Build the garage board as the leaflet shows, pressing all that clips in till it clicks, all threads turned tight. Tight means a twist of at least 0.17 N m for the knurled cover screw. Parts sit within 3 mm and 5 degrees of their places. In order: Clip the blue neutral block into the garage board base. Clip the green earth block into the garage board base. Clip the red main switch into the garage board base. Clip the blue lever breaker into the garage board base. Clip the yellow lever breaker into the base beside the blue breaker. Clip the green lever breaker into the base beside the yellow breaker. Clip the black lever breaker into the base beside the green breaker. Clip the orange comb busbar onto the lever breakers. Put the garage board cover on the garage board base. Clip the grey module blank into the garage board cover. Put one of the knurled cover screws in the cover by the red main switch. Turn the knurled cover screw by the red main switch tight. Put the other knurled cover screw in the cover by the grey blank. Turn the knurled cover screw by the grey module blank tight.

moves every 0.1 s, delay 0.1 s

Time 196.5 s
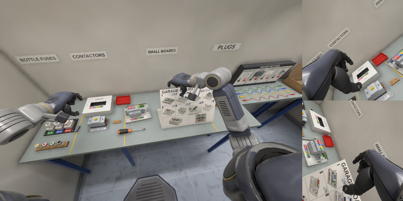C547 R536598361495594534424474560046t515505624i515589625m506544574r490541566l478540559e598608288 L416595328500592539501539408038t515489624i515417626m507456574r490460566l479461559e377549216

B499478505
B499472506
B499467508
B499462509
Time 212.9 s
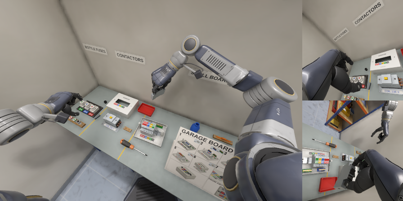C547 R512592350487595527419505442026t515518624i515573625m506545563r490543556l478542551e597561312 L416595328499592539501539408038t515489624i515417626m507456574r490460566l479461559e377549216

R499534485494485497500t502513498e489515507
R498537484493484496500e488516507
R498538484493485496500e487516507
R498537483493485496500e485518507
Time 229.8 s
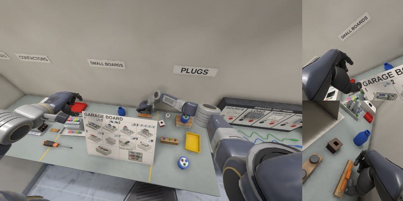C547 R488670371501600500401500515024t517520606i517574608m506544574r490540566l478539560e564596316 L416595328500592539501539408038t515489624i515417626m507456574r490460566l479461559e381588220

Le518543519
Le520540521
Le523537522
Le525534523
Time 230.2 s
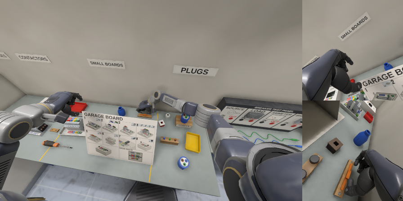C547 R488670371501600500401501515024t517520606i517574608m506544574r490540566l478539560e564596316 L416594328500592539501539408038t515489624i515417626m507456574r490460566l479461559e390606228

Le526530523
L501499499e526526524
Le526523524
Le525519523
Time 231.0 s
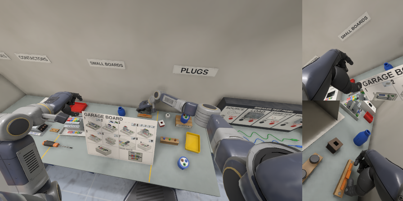C547 R488670371500600500401500515024t517520606i517574608m506544574r490540566l478539560e564596316 L416594328500592539501539408038t515489624i515417626m507456574r490460566l479461559e410623245

Le517506515
hold
hold
R500508500500500501500
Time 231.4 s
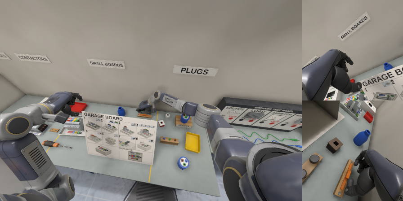C547 R488670371500600500401500515024t517520606i517574608m506544574r490540566l478539560e564596316 L416594328500592539501539408038t515489624i515417626m507456574r490460566l479461559e417626251

R499516501
R499518501
R500515501
R501509499
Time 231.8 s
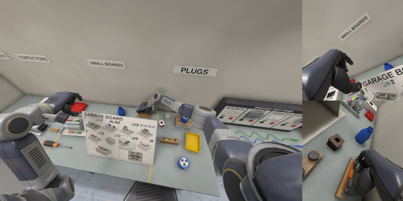C547 R488677372500600500401500515024t517520606i517574608m506544574r490540566l478539560e560599315 L416594328499592539501539408038t515489624i515417626m507456574r490460566l479461559e416626251

hold
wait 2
Rt500503500i500497501
Rt500504500i500496501
hold
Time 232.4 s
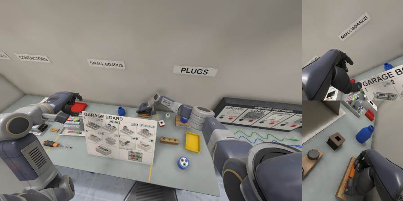C547 R487678372499600500401499515022t517521606i517572607m506544574r490540566l478539560e559600315 L416594328500592539501539408038t515489624i515417626m507456574r490460566l479461559e416626251

Rt500498501i501496501
Ri501496501
Ri501496501
Ri500496500
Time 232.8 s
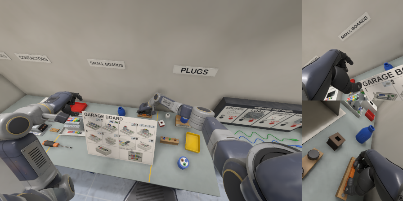C547 R487678372499600500401499515020t517521606i518568607m506544574r490540566l478539560e559600315 L416594328500592539501539408038t515489624i515417626m507456574r490460566l479461559e416626251

Rt500499500i500496500
Ri500496500
Ri500496501
Ri500496501
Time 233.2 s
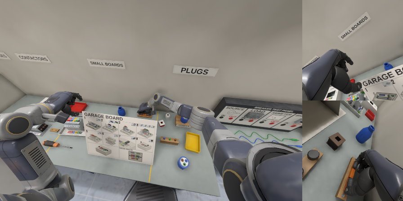C547 R487678372499600500401499515019t516520606i518564607m506544574r490540566l478539560e559600315 L416594328500592539501539408038t515489624i515417626m507456574r490460566l479461559e416626251

Ri500496501
Ri501496500
Ri501496500
Ri501496500
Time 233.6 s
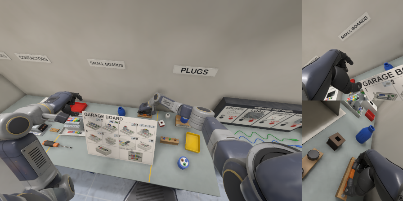C547 R487678372499600500401499515017t517519606i519558607m506544574r490540566l478539560e559600315 L416594328500592539501539408038t515489624i515417626m507456574r490460566l479461559e417626251

Ri500501500
Rt500503500i500499500m500500499r500500499l501500499
Rt500504499i500498499m500500497r500500497l501500497
hold
Rt500503500i500496499m500500497r500500497l501500497
Rm500500497r500500497l501500497
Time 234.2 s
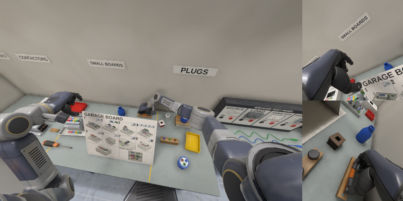C547 R487678372499600500401499514015t517522606i519559607m506544572r490540563l479539557e559600315 L416594328499592539501539408038t515489624i515417626m507456574r490460566l479461559e416626251

hold
R501502499t500502499m500500497r500500497l500501498
R501501499
R501497499m500500497r500501498l500501499
R501492499500501500500
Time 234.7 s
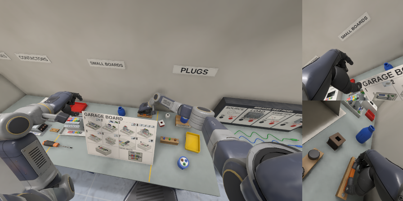C547 R487678372499600500401499514014t516522607i518559608m506544568r490540560l479540554e559600315 L416594328499592539501539408038t515489624i515417626m507456574r490460566l479461559e416626251

R501487500m500501498r500501499l500501499
R501483499
R501475498e510487506
R501467499m500500499r499501499e513482507
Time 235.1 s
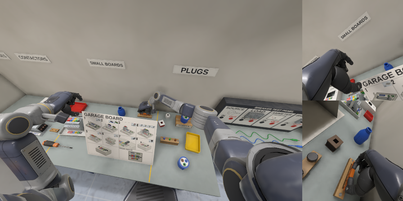C547 R487673372500600500401500515015t517522607i518559608m506545565r490541558l479541553e562598315 L416594328500592539501539408038t515489624i515417626m507456574r490460566l479461559e416626251

R501458500e514480507
R502452499500501500500e516479507
R505449499501504501500e521478504
R509450499503507503500e526478501
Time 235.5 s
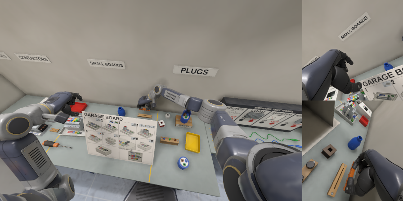C547 R488656372499600500401499516015t517522607i518559608m506545564r490541558l478541553e569590318 L416594328499592539501539408038t515489624i515417626m507456574r490460566l479461559e416626250

R513452500504511504500e530479497
R515455500505514505500e532480494
R516458500506515505500
R516460500506515505500
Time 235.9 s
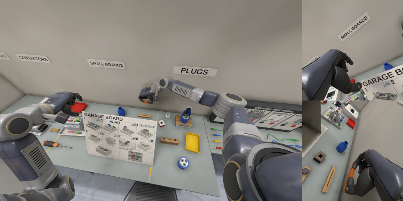C547 R492635372495600507405493531015t517522607i518559608m506545564r490541558l478541553e583580317 L416594328500592539501539408038t515489624i515417626m507456574r490460566l479461559e416626250

R516460500506516505500
R516461500506516506500e524479489
R516461500506516506500
R516462500506515505500
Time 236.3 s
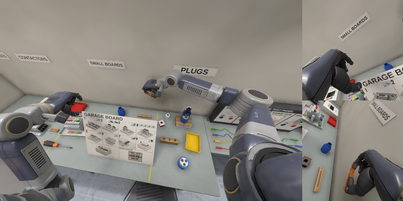C547 R499617373490598519416481551015t517522607i518559608m506545564r490541558l478541553e594571312 L416594328500592539501539408038t515489624i515417626m507456574r490460566l479461559e416626251

R515464500505514505500
R513468500505513504500
R510476500504510503500e507492495
R506483499502507502500
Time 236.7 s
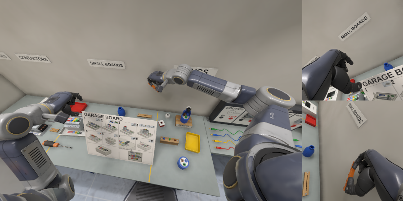C547 R506602374488595529430471565015t517522607i518559608m506545564r490541558l478541553e601566308 L416594328499592539501539408038t515489624i515417626m507456574r490460566l479461559e416626251

R503491499501504501500
R501497499
hold
hold
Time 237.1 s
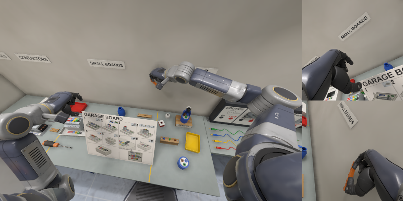C547 R507597375488594532435468569015t517522607i518559608m506545564r490541558l478541553e602564307 L416594328499592539501539408038t515489624i515417626m507456574r490460566l479461559e416626251

hold
hold
R499500498
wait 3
B500501500
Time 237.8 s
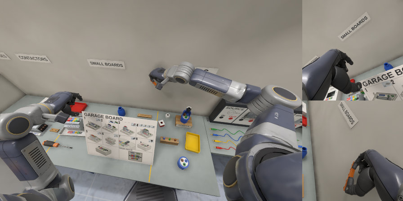C547 R507598374488594532435468569015t517522607i518559608m506545564r490541558l478541553e602565307 L416594328499592539501539408038t515489624i515417626m507456574r490460566l479461559e416626251

B500504499
B499509498
B499514497
B499518497
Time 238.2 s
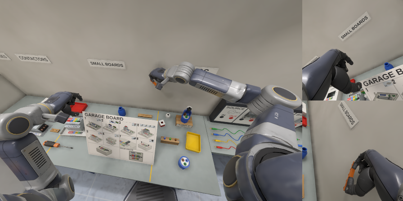C547 R507598374488594532435468569015t517522607i518559608m506545564r490541558l478541553e602565307 L415594328499592539500539408038t515489624i515417626m507456574r490460566l479461559e416626250

Rt499501499i501495497r500501499 B498522496
B497527495
B498532494
B498535494
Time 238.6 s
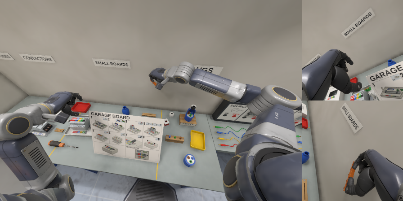C547 R507598374488594532435468569015t516522607i518559608m506545564r490542557l478541552e603565308 L415594328499592539501539408038t515489624i515417626m507456574r490460566l479461559e417626251

B497539493
B497543492
B497547491
B496550491
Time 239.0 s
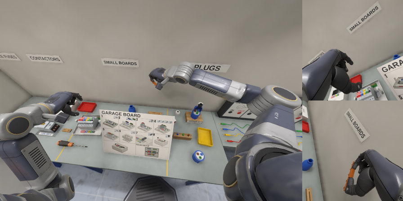C547 R507598374488594532435468569015t516522607i518559608m506545564r490542557l478541552e604565308 L415594328499592539500539408038t515489624i515417626m507456574r490460566l479461559e418626251

B496553490
B496556490
B496559489
B496561489
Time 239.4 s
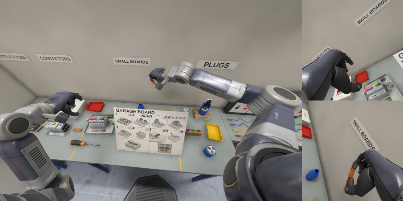C547 R507598374488594532435468569015t516522606i518559608m506545564r490542557l478541552e604565309 L415594328499592539500539408038t515489624i515417626m507456574r490460566l479461559e419626251

B496564488
B495566488
B495567488
B496568488
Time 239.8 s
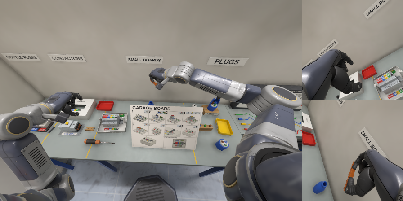C547 R507598374488594532435468569015t516522607i518559608m506545564r490542557l478541552e605565309 L416594328499592539501539408038t515489624i515417626m507456574r490460566l479461559e420626251

B496570487
B495571487
B495571487
B495571487
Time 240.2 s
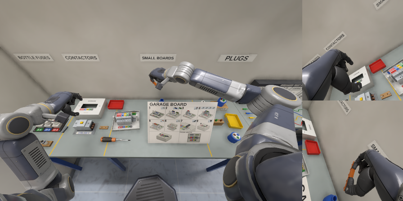C547 R507598374488594532435468569015t516522606i518559608m506545564r490542557l478541552e605565309 L416594328499592539501539408038t515489624i515417626m507456574r490460566l479461559e420626251

B495572486
B495571487
B495570487
B496569487
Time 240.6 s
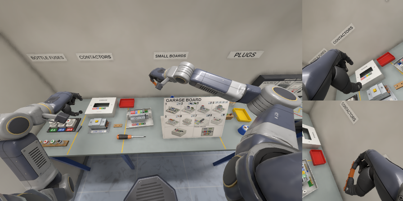C547 R507598374488594532435468569015t516522606i518559608m506545564r490542557l478541552e605565309 L416594328499592539501539408038t515489624i515417626m507456574r490460566l479461559e420626251

B496568487
B496567488
B495565488
B495562489
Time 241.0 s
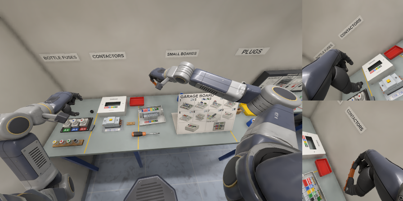C547 R507598374488594532435468569015t516522606i518559608m506545564r490542557l478541552e605565309 L416595328499592539501539408038t515489624i515417626m507456574r490460566l479461559e420626251

B496560489
B496558489
B496555490
R501500500 B496551491
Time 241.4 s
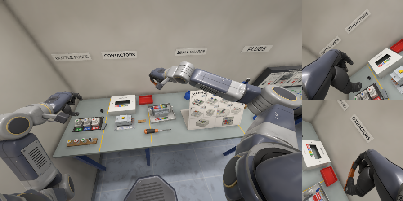C547 R507598374488594532435468569015t516522606i518559608m506545564r490542557l478541552e605565309 L416594328500592539501539408038t515489624i515417626m507456574r490460566l479461559e419626251

B497548491
B497544491
B497541492
B497537493
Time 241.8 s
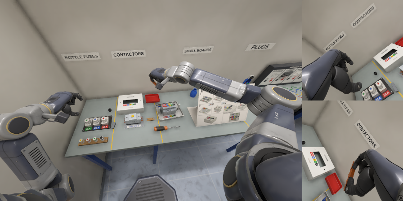C547 R507598375488594532435468569015t516522607i518559608m506545564r490542557l478541552e604565308 L416595328500592539501539408038t515489624i515417626m507456574r490460566l479461559e419626251

B498533494
B498529495
B498525496
B498520496
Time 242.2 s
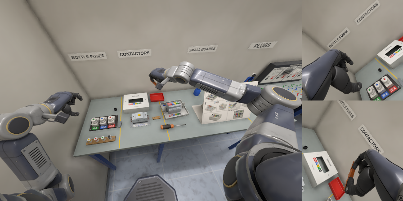C547 R507598375488594532435468569015t516522606i518559608m506545564r490542557l478541552e604565308 L416595328500592539501539408038t515489624i515417626m507456574r490460566l479461559e418626251

B499515497
B499511498
B500506499
hold
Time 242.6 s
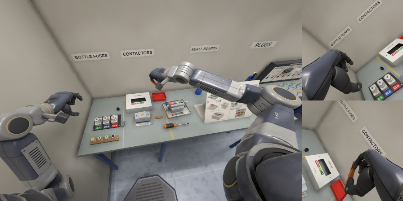C547 R507598375488594532435468569015t516522607i518559608m506545564r490542557l478541552e603565308 L416595328500592539501539408038t515489624i515417626m507456574r490460566l479461559e417626251

hold
hold
hold
hold
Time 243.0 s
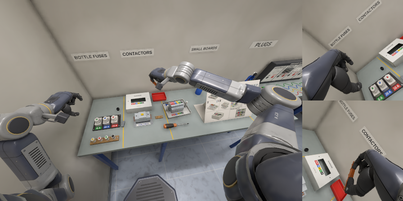C547 R507598374488594532435468569015t516522606i518559608m506545564r490542557l478541552e602565307 L416594328499592539500539408038t515489624i515417626m507456574r490460566l479461559e416626250

hold
hold
hold
R505503499499505501500
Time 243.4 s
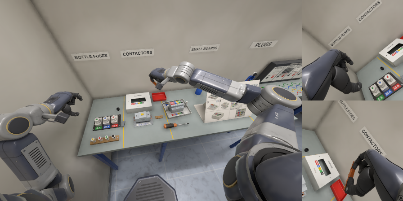C547 R507598374488594532435468569015t516522606i518559608m506545564r490542557l478541552e602565307 L416594328499592539501539408038t515489624i515417626m507456574r490460566l479461559e416626251

R509507500499509501500
R510509500498511501500
R511510500498513502500
R513512500498515502500
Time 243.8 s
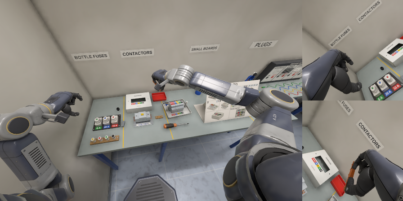C547 R511602375491595531448469580015t516522606i518559608m506545564r490542557l478541552e602569307 L416594328499592539501539408038t515489624i515417626m507456574r490460566l479461559e416626251

R515514501497517502500
R515514501497518502500e497510501
R515514501497518502500e495509502
R516514501497518502500e494512502
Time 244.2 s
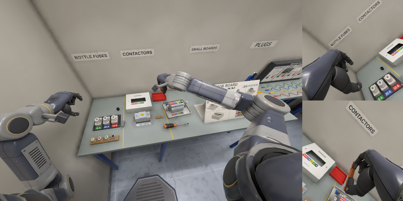C547 R518608376496596529472471592015t516522606i518559608m506545564r490542557l478541552e601574307 L416595328499592539500539408038t515489624i515417626m507456574r490460566l479461559e416626250

R516514501498518502500e494511502
R516514501498518502500e493509503
R516514501497518502500
R516514501497518502500
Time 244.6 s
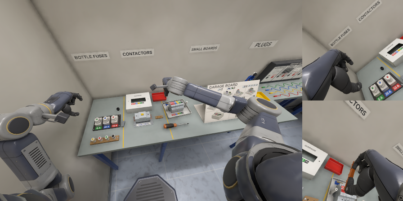C547 R525614377499597526496474597015t516522606i518559608m506545564r490542557l478541552e599578307 L416594328499592539501539408038t515489624i515417626m507456574r490460566l479461559e416626251

R515514502497518502500
R516514502497518502500
R516514501497518502500e493507503
R516514501497518502500e492505504
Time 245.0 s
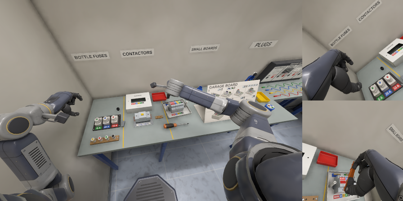C547 R532620378502598521523479595015t516522606i518559608m506545564r490542557l478541552e596583308 L416594328499592539501539408038t515489624i515417626m507456574r490460566l479461559e416626251

R516514501497518502500e492507503
R516514501497518502500e491508503
R516514502497518502500e491508503
R516514502497517502500e491508503
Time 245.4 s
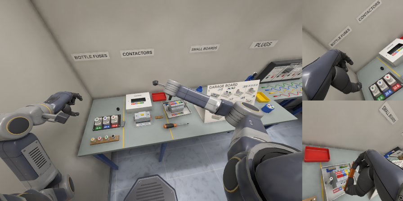C547 R539627379504599515549485586015t516522606i518559608m506545564r490542557l478541552e593586309 L416594328499592539501539408038t515489624i515417626m507456574r490460566l479461559e416626251

R516514501497517502500e492507502
R516514501497518502500e491507502
R516514501498518502500e490507503
R516514502498518502500e491506503
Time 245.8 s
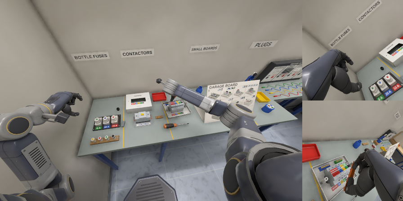C547 R546634379504599510571491570015t516522606i518559608m506545564r490542557l478541552e589589310 L416595328499592539501539408038t515489624i515417626m507456574r490460566l479461559e416626251

R516514502497518502500
R516514501497518502500
R517515501497518503500
R517518501497518503500
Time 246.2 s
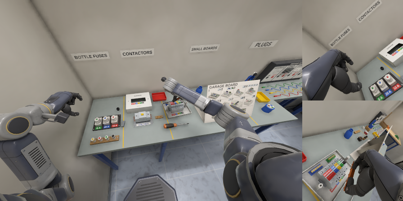C547 R554641381502600504589497545015t516522606i518559608m506545564r490542557l478541552e585592311 L416594328499592539501539408038t515489624i515417626m507456574r490460566l479461559e416626251

R516523501498517502500
R513531501498514501500e487507502
R509536501499510501500e487508501
R505532499499505501500e490509499
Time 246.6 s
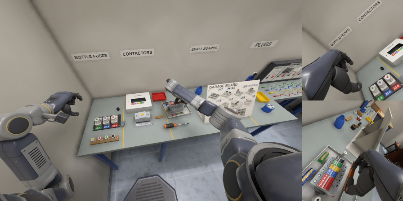C547 R559655381499600500597500525015t516522606i518559608m506545564r490542557l478541552e580596311 L416594328499592539500539408038t515489624i515417626m507456574r490460566l479461559e416626250

R502522499e493507499
R500510499
R500502499
hold
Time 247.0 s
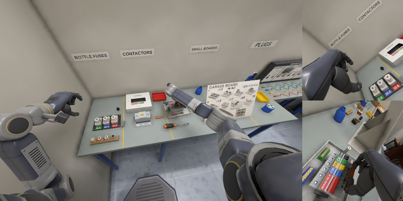C547 R560661381499600500597501524015t516522606i518559608m506545564r490542557l478541552e578598311 L416594328499592539501539408038t515489624i515417626m507456574r490460566l479461559e416626251

hold
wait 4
R501500500501502500500
R502503501501503501500
R502505501
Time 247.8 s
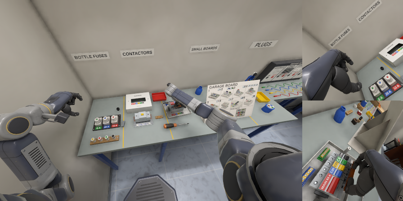C547 R560661382499600500597501523015t516522606i518559608m506545564r490542557l478541552e578598311 L416594328499592539501539408038t515489624i515417626m507456574r490460566l479461559e416626251

R501506499
R500506499
R500505499
R500505499
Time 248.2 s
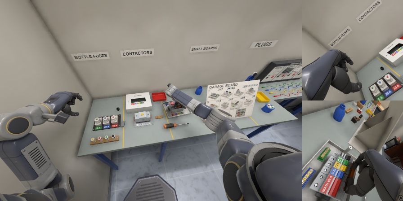C547 R560664382498600501598502522015t516522606i518559608m506545564r490542557l478541552e577599310 L416594328499592539501539408038t515489624i515417626m507456574r490460566l479461559e416626251

R500506499
R500503499
hold
hold
